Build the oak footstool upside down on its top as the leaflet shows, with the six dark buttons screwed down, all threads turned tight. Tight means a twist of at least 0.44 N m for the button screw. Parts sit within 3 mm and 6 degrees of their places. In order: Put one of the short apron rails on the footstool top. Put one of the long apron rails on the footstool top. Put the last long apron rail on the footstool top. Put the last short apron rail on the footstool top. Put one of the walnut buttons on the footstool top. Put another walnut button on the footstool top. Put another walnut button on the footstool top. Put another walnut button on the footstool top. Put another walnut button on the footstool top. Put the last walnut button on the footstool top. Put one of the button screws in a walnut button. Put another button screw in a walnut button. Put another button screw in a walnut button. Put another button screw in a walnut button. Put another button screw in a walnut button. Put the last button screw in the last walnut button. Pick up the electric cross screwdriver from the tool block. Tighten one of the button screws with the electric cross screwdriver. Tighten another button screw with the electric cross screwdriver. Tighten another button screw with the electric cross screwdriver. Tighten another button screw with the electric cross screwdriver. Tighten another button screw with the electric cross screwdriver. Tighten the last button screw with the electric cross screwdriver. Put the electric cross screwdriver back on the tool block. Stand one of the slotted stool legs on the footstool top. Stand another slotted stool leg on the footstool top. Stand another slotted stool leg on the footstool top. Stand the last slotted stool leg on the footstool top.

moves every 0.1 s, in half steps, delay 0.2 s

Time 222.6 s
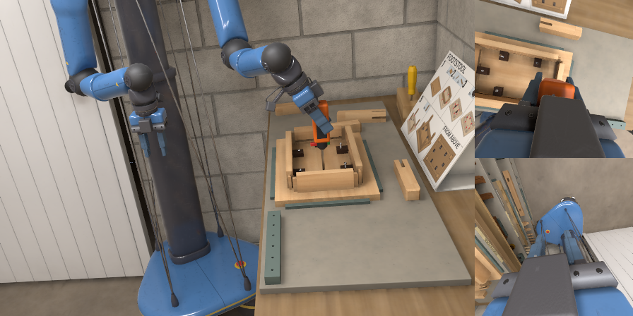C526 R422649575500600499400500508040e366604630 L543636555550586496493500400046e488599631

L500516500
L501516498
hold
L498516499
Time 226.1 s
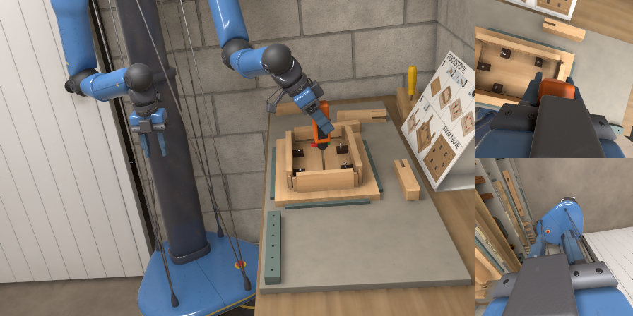C526 R422649574500600500400500508040e366604630 L543636555550586500499500400046e488599630

L505470506
L530460523499504502500
L556462542500508500500
L570476553500510500500
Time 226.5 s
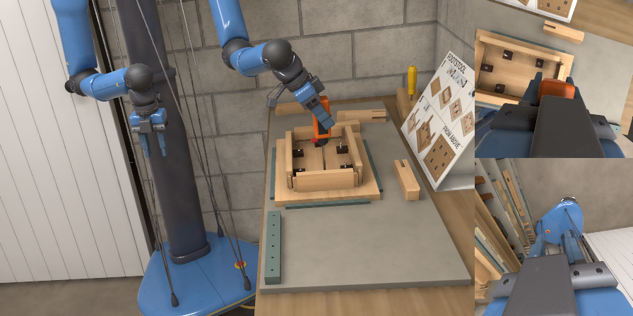C526 R422650574500600500400500508040e366604630 L546631557550587499498500400046e489599631

L570494553500510500500
L547512538
L521520516500502497500
L505512504
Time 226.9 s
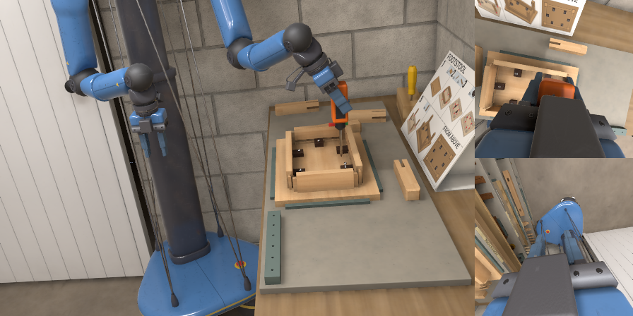C526 R422649574500600500400500508040e366604630 L560630568549587495491500400046e492601637

L497502500500500500500
hold
hold
hold
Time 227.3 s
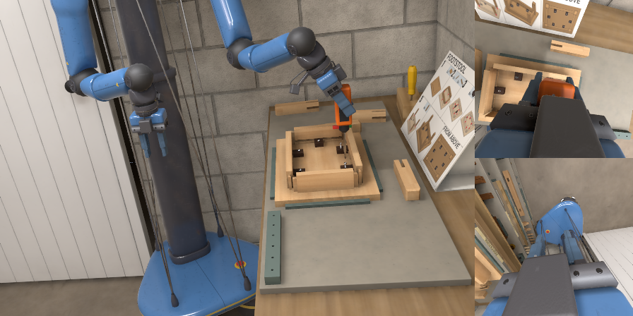C526 R422650574500600500400500508040e366604630 L561631568550586495491500400046e492601638

hold
hold
L499506502
L499514502
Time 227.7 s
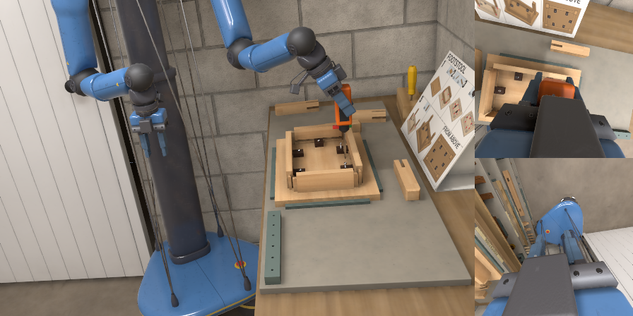C526 R422650574500600500400500508040e366604630 L561631568550586495491500400046e492601638

L499514502
L500510500
L500510500
L500510500
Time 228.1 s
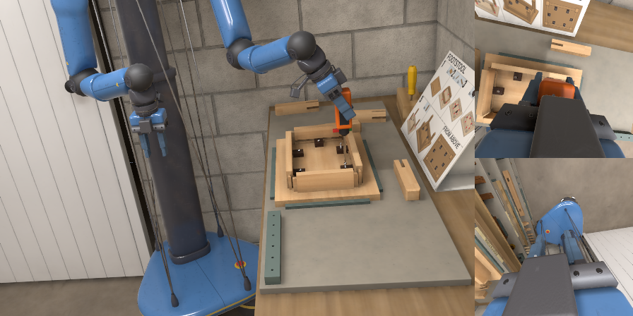C526 R422650574500600500400500508040e366604630 L561635569550586495491500400046e491601638

L500512500
L500514500
hold
L502516501502502501500
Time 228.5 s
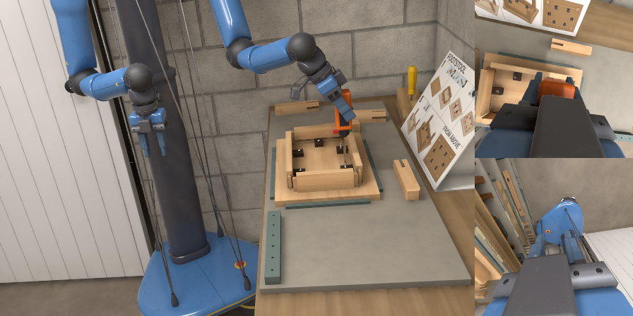C526 R421649575500600499400500508040e366603630 L561635569550586495492500400046e491601638

hold
hold
L502516501
hold
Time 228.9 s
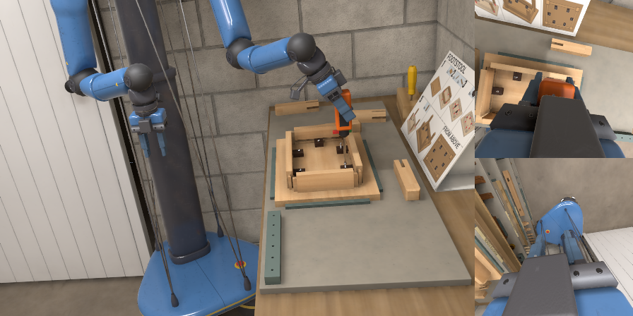C526 R421650575500600500400500508040e366604630 L561635569550586495491500400046e491601638

hold
hold
L500516500
L500518500
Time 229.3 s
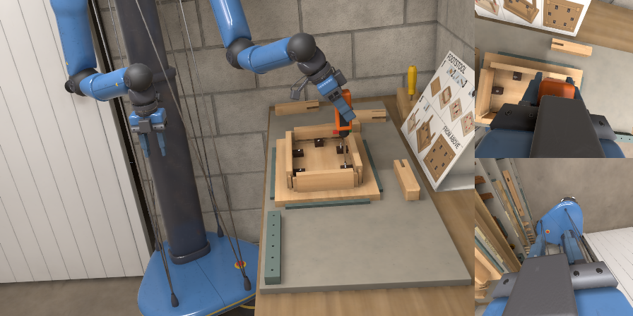C526 R421650575500600500400500508040e366604630 L561635569550586496492500400046e492601638

hold
hold
hold
L500518500
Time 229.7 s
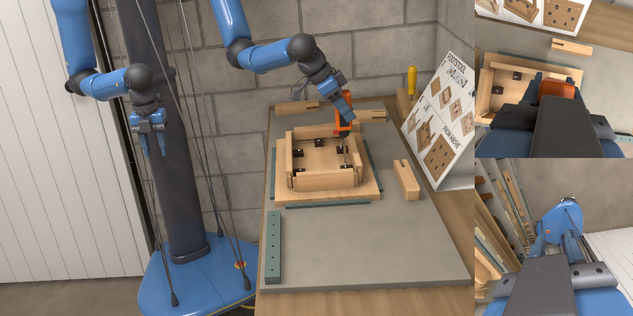C526 R421650575500600500400500508040e366604630 L561636569550587496492500400046e492601638

hold
hold
L502518501
hold
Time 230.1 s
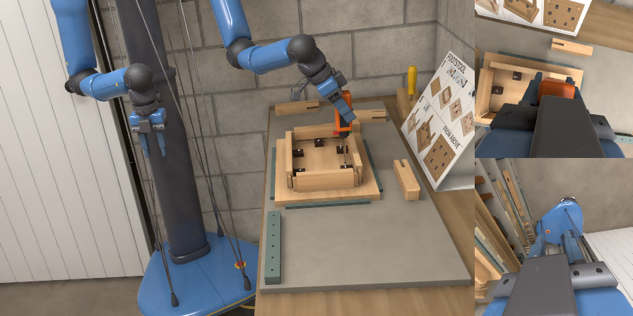C526 R421649575500600500400500508040e366604630 L561636568550586496492500400046e492601638

hold
L500518500
hold
hold
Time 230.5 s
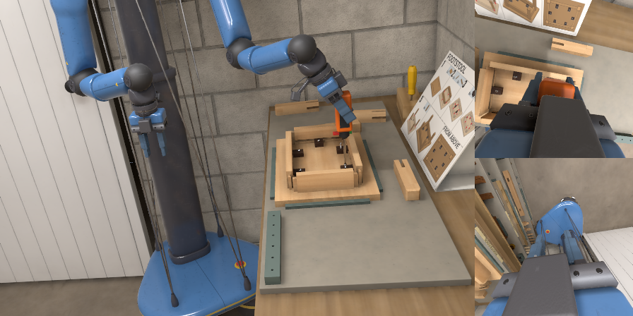C526 R421649575500600500400500508040e366604630 L561636568550587496492500400046e492601638

hold
L502518501
hold
hold
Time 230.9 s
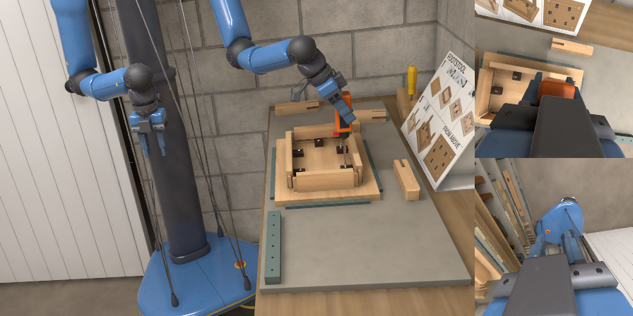C526 R421649575500600500400500508040e366604630 L561637568550587496492500400046e492601638

L500518500
hold
hold
hold
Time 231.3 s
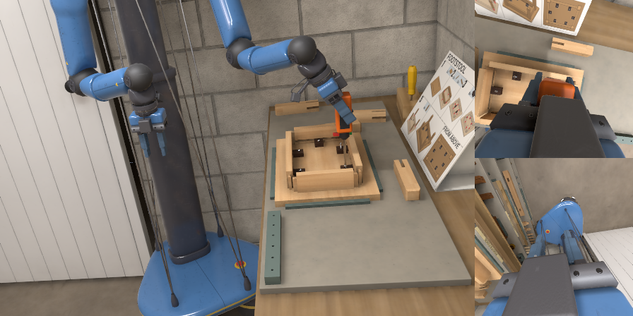C526 R421649575500600500400500508040e366604630 L561637568550586496492500400046e491601638

L502518501
hold
hold
hold
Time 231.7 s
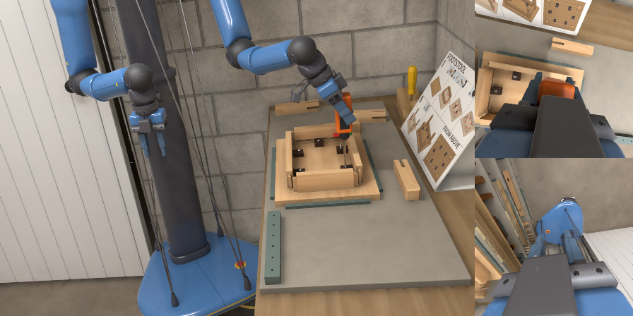C526 R421649575500600500400500508040e366604630 L561637568550587496492500400046e491601638

L499516502
L500516503
L502516501
hold
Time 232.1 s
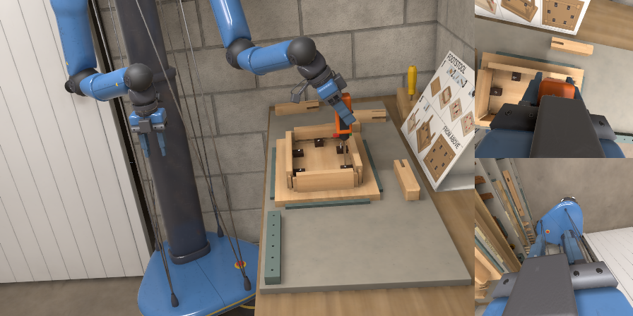C526 R421649575500600500400500508040e366604630 L561638568550586495491500400046e491601639

hold
L500514500
hold
hold
L502506501
